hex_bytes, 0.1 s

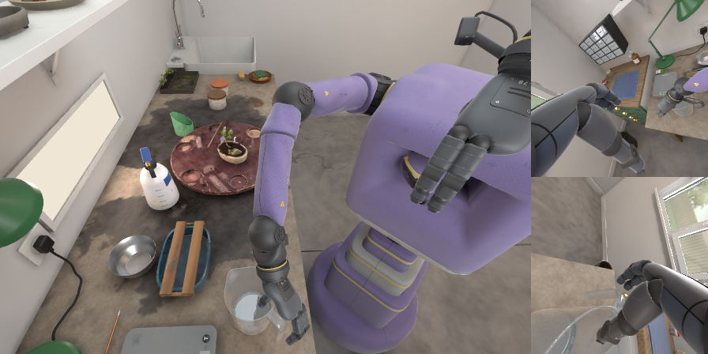R 35 608 177, -31 92 -25, 71 5 -70, 75, tips 17 -5 105, 26 85 107, 7 85 107. L 219 216 226, 1 100 0, 68 0 74, 83, tips 17 11 104, 26 -92 107, 7 -92 107. Camera 740, 1 71 71, 100 -1 0

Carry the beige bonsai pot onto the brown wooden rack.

7EE7DE7547E47D680F0AF8008008008008008008008008007FD8047FF800800800000800800800800800800800800800
